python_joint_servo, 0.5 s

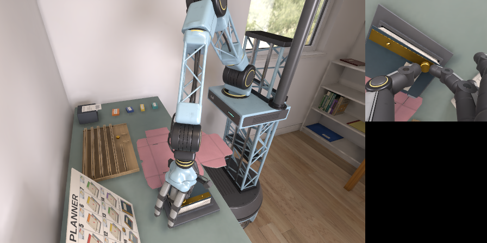R joints -25 41 23 104 -25 37 31, 552 451 86, 2 2 -100, 86 51 3, 14, tips 0 -22 175, 30 95 176, 0 16 178, -30 95 176. Torso joints 506. Base. Camera 728 865 717, -31 -78 -55, -94 35 3
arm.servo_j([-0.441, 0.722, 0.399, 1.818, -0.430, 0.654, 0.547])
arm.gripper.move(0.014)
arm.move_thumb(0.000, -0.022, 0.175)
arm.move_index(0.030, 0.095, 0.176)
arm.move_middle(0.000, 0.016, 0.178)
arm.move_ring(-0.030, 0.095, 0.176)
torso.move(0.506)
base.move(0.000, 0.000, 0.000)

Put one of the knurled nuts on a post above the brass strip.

arm.servo_j([-0.657, 0.691, 0.130, 1.809, -0.188, 0.644, 1.370])
arm.gripper.move(0.000)
arm.move_thumb(0.000, -0.013, 0.173)
arm.move_middle(0.000, 0.003, 0.173)
torso.move(0.505)
